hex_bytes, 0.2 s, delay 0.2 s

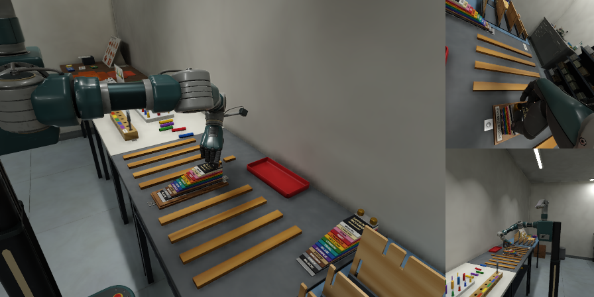R -19 513 829, 0 100 -1, -8 -1 -100, 11, tips 17 28 106, 17 66 108, 7 43 74, -10 40 66, -21 39 60. Base. Camera 598, 0 47 88, 100 0 0

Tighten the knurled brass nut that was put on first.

800800800800800800EDC80D8328008097CB801800800800800800800800800800800800800
